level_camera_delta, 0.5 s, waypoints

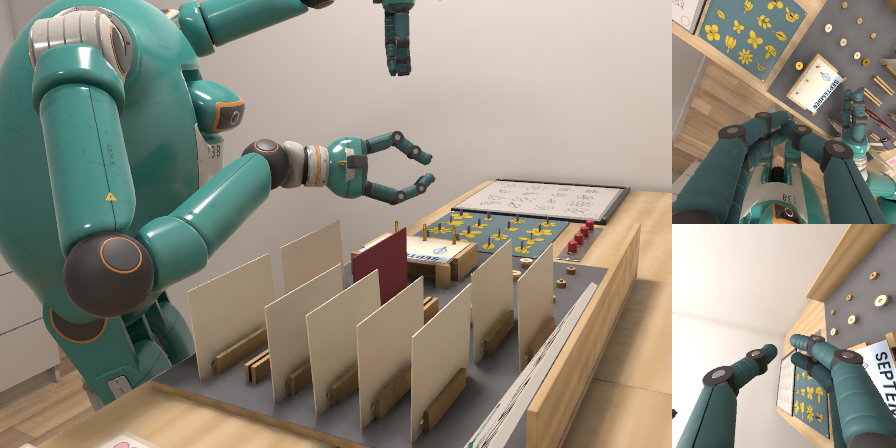R 119 186 974, 97 11 20, -4 94 -33, 14, tips 0 -16 146, 12 15 147, -12 15 147. L 106 39 1136, 0 100 0, 3 0 -100, 0, tips 0 5 145, 12 -3 146, -12 -3 146. Base. Camera 375, -1 26 97, 100 5 0

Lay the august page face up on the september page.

R512476421460461479499t500500500i500500500m500500500 L500500500500500498500t500499499i500501500m500501500 B500500500
